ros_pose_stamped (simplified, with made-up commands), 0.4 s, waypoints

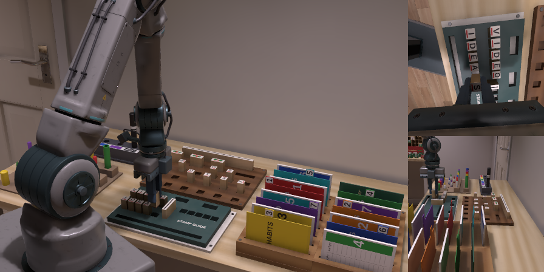R 379 147 880, 0 0 -100, 92 38 0, 17. Base. Camera -272 -719 1532, 63 66 -41, 73 -69 1
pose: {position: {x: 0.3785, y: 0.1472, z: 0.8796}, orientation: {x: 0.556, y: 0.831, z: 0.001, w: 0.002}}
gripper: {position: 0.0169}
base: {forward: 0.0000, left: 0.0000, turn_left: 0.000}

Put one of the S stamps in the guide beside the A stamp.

pose: {position: {x: 0.3769, y: 0.1484, z: 0.8572}, orientation: {x: 0.554, y: 0.833, z: 0.001, w: 0.002}}
gripper: {position: 0.0099}
base: {forward: -0.0001, left: 0.0000, turn_left: 0.000}
